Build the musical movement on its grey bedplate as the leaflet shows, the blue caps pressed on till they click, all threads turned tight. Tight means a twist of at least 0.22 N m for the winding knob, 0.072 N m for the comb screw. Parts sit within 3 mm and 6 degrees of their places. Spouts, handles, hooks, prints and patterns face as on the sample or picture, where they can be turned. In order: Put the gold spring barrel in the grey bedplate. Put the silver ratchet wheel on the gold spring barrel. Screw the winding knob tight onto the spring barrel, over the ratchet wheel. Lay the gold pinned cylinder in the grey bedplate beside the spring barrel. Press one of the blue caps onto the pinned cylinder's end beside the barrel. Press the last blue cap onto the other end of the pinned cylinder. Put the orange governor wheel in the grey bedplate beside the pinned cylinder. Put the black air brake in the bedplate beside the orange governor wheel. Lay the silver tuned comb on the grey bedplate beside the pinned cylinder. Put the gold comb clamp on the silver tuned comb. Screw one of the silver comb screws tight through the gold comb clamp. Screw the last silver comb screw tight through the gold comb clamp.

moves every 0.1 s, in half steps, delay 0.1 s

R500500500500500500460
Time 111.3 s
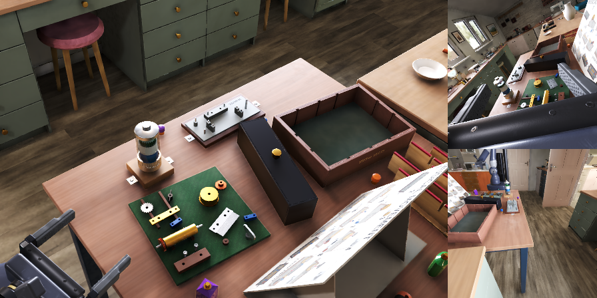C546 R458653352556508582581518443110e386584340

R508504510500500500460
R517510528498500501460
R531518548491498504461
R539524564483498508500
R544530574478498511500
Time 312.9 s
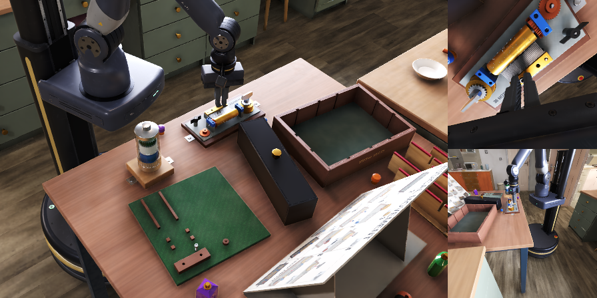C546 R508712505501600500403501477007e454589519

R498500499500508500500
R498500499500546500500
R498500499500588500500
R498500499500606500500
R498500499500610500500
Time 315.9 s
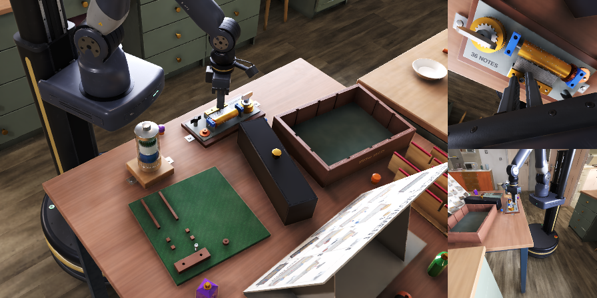C546 R508712504501600500491500400012e454589519

hold
R500500500498488499500
R500500500498470499500
R498500501500438500500
R498500499500408500500
R498498499500394500500
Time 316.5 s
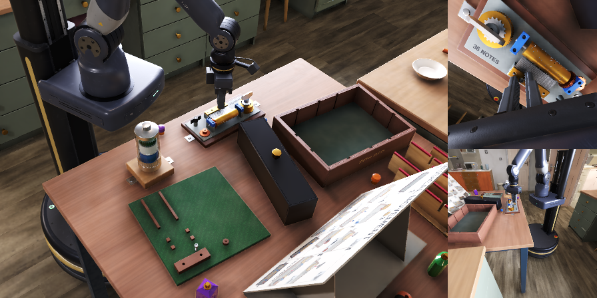C546 R508712505501600499516499401012e454589519

R498498499500392500500
R500498500500392500500
R500500500500392500500
R498500499500392500500
R498500499500392500500
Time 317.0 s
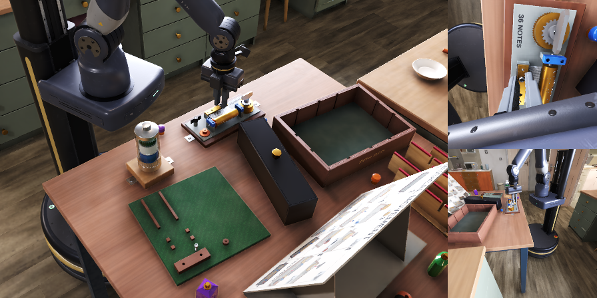C546 R508712505501600499592498462012e454589519

R498498499500394500500
R498498499500392500500
R498500499500390500500
R501500498500394500500
R501500498500392500500
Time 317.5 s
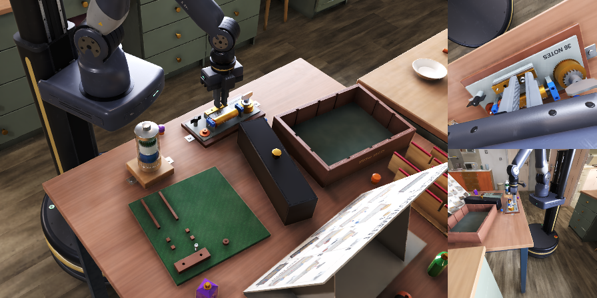C546 R508712505502600500581499559012e454589519

R498498499500392500500
R498498499500392500500
R498498499500392500500
R498500499500392500500
R498500499500390500500
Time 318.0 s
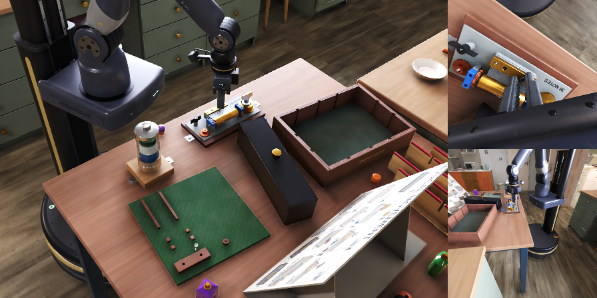C546 R508712504501600500493500600012e454589519

R498500499500392500500
R498498499498392499500
R498498499498390499500
R500500500500392500500
R500500500500392500500
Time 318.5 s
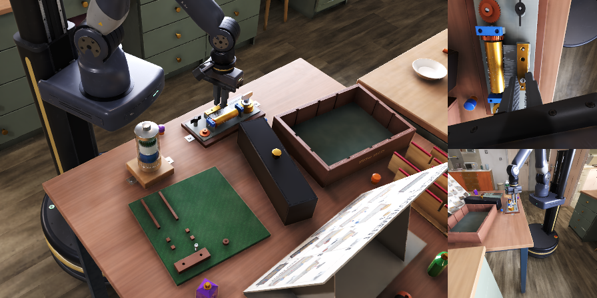C546 R508712505501600499411502545012e453589519

R498500499500400500500
R498498499500438500500
R498498499500478500500
hold
hold
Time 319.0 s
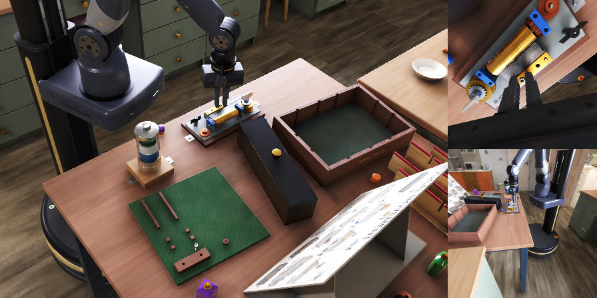C546 R508712505501600499402501478012e454589519

R500500500500500500488
hold
hold
hold
R498500499501526498500
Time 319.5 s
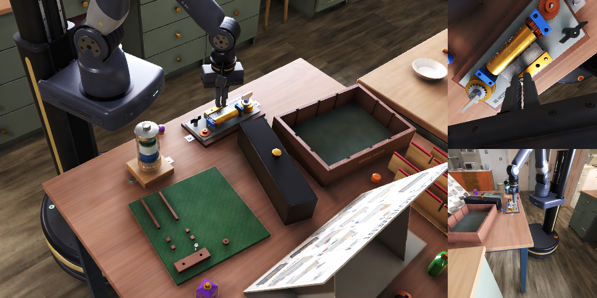C546 R508712505501600499403501478006e454589519

R498500499501570498500
R498500499500598500500
R498500499500608500500
R498500499502610501500
R498500499502610501500
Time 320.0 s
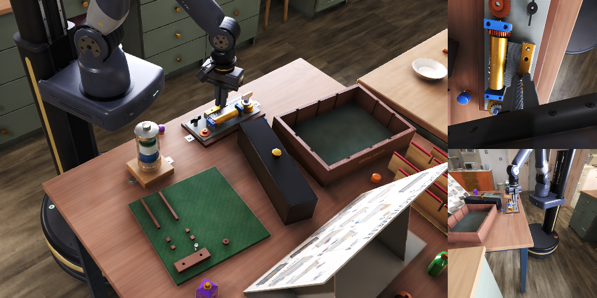C546 R508712505501600499413502550006e454589519

R498500499500610500500
R498500499500610500500
R498500499500612500500
R498500499500610500500
R498500499500608500500
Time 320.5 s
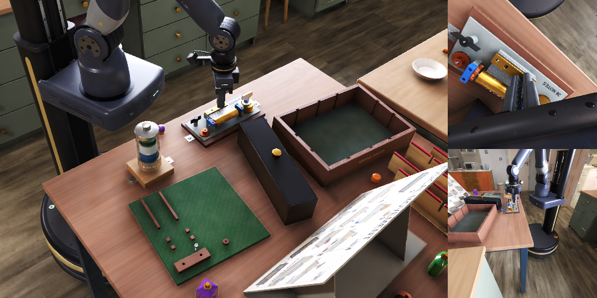C546 R508712505501600500500500600006e454589519

R498500499500610500500
R498498499500608500500
R499498498500610500500
R499498498500610500500
R499498498500610500500
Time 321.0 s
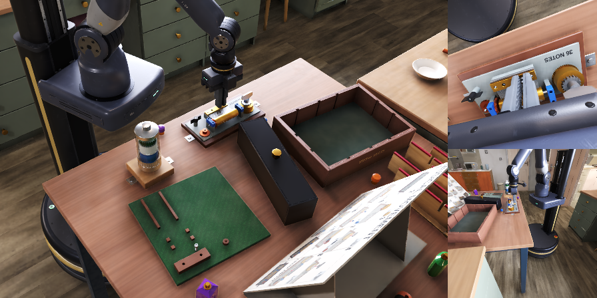C546 R508712505501600500586499551006e454589519

R499498498500608500500
R499498498500610500500
R499498498500610500500
R499498498500610500500
R497498497500608500500
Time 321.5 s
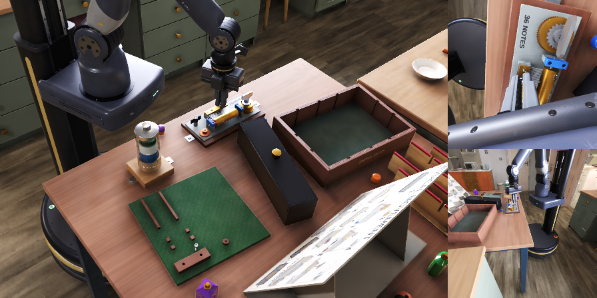C546 R508712505501600500588499452006e454589519

R499498498500610500500
R499498498500610500500
R499498498500610500500
R499498498500588500500
R499498498500548500500
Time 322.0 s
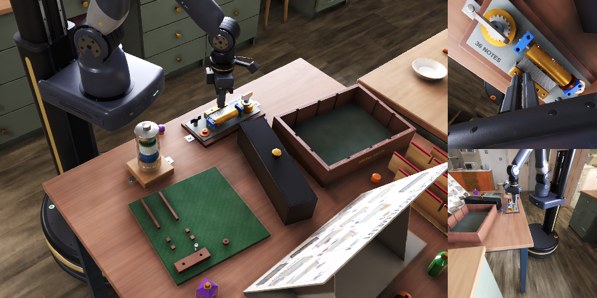C546 R508712505502600500506500400006e454589519

R499498498500520500510
R499498498500506500507
hold
hold
R498500499500492500500
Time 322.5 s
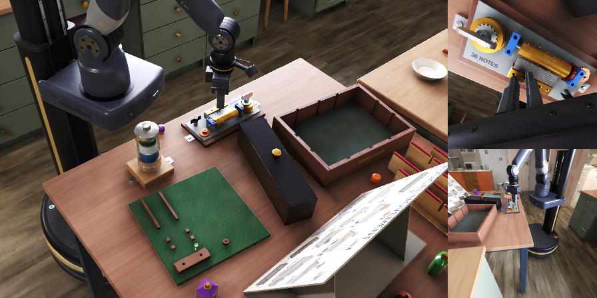C546 R508712505502600500490500400013e454589519

R498500499500480500500
R498500499500454500500
R498500499500420500500
R498500499500400500500
R500500500500392500500
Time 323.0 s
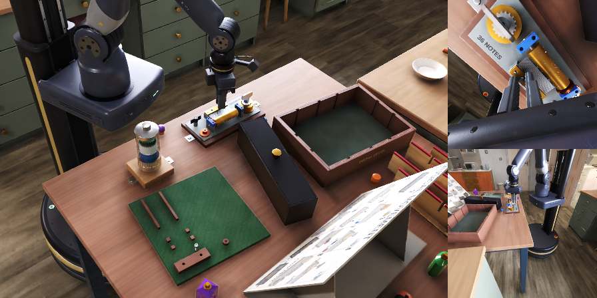C546 R508712505501600500535499406013e454589519

R500498500500390500500
R498498499500392500500
R498500499500392500500
R498500499500394500500
R498498499500390500500
